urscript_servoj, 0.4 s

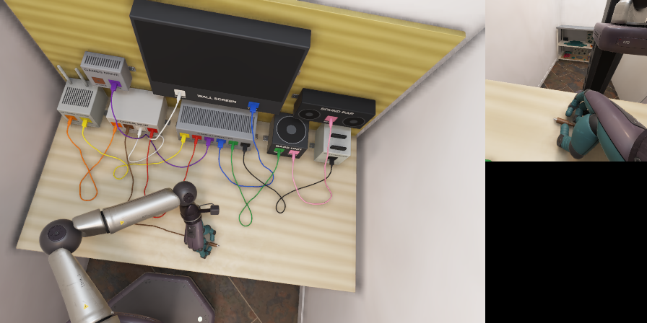R joints -37 95 -78 95 48 85 148, 387 -191 8, -8 -54 -84, -99 15 0, 7, tips 17 31 106, 18 63 108, 6 43 74, -10 40 66, -22 39 60. Torso joints 617. Base. Camera 308 -183 1158, 33 -7 -94, 11 -99 11
servoj([-0.6403, 1.6500, -1.3633, 1.6534, 0.8327, 1.4854, 2.5854])
rq_move(236)
set_thumb([0.017, 0.031, 0.106])
set_index([0.018, 0.063, 0.108])
set_middle([0.006, 0.043, 0.074])
set_ring([-0.010, 0.040, 0.066])
set_little([-0.022, 0.039, 0.060])
set_torso([0.617])
set_base([0.000, 0.000, 0.0000])

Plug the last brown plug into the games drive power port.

servoj([-0.6327, 1.6654, -1.3483, 1.6467, 0.8469, 1.4698, 2.5915])
rq_move(237)
set_index([0.018, 0.063, 0.107])
set_middle([0.007, 0.044, 0.074])
set_little([-0.021, 0.039, 0.059])
set_torso([0.616])
set_base([0.000, 0.000, 0.0001])
